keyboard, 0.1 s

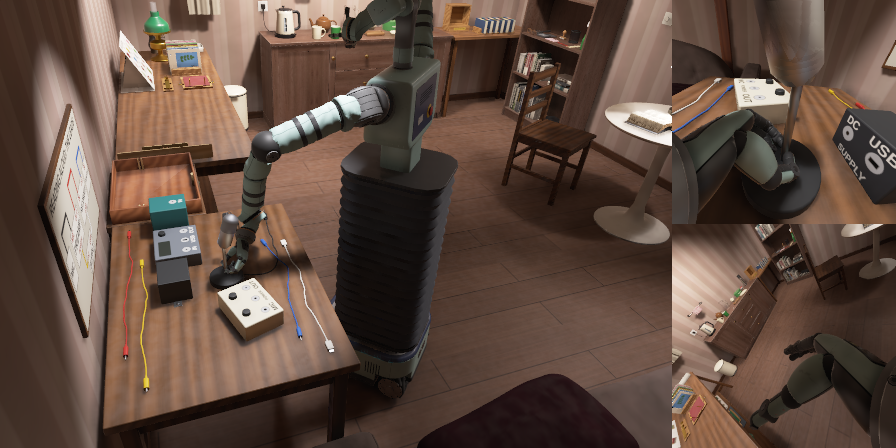R 32 473 2085, -68 28 68, 72 43 54, 81, tips 13 -10 103, 18 89 104, 3 90 105. L -307 964 1179, -65 62 -44, -56 -1 83, 2, tips 15 -28 91, 15 -48 92, 5 -36 62. Base. Camera 998, 2 55 83, 100 -4 0

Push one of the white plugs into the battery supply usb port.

L> x2 thumb 0 -1 -2 index 1 6 -1
